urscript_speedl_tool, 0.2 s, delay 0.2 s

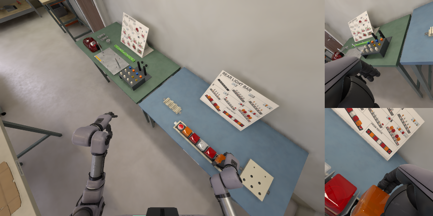R 398 792 -23, 6 100 -7, 70 0 71, 50, tips 15 14 124, 23 79 125, 5 80 125, -12 43 55, -28 40 51. L -309 661 181, 0 100 0, 0 0 -100, 96, tips 15 12 123, 26 -105 124, 5 -106 125, -16 -106 122, -40 -102 103. Base. Head 0 66. Camera 892, 0 91 41, 100 0 0

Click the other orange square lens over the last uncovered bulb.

speedl(in_tool([0.000, -0.001, 0.005, 0.00, 0.00, 0.00]), a=5) # right
rq_move(161) # right
set_thumb([0.000, 0.000, 0.000]) # right
set_index([0.000, 0.000, 0.000]) # right
set_middle([0.000, 0.000, 0.000]) # right
set_ring([0.000, 0.000, 0.000]) # right
set_little([0.000, 0.000, 0.000]) # right
speedl(in_tool([0.000, 0.000, 0.000, 0.00, 0.00, 0.00]), a=5) # left
rq_move(0) # left
set_thumb([0.000, 0.000, 0.000]) # left
set_index([0.000, 0.000, 0.000]) # left
set_middle([0.000, 0.000, 0.000]) # left
set_ring([0.000, 0.000, 0.000]) # left
set_little([0.000, 0.000, 0.000]) # left
set_base([0.000, 0.000, 0.00])
set_head([0.00, 0.00])
